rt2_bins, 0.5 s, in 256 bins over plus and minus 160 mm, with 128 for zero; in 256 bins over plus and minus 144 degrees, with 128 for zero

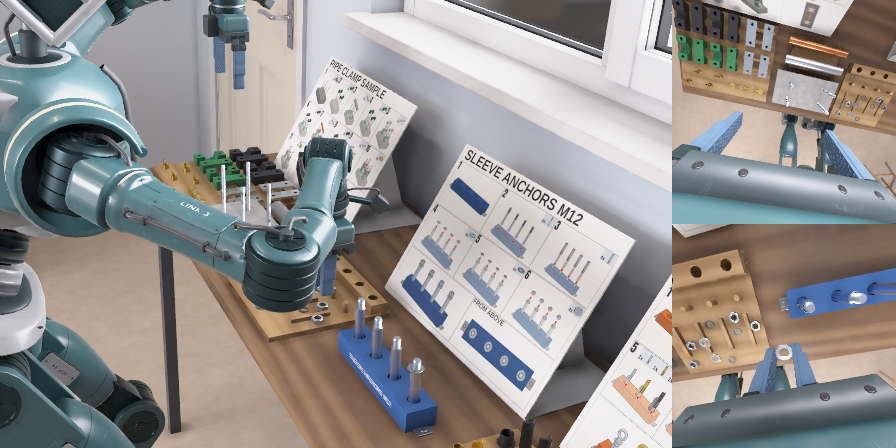R 403 -219 878, -1 0 -100, 5 -100 0, 22. L 402 253 1089, 0 0 -100, 0 -100 0, 110. Base. Camera -84 -1330 1547, 38 82 -42, 92 -40 4

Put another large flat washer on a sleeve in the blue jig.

0 159 42 139 128 128 117 255 128 128 128 128 128 128 0 128 128 128
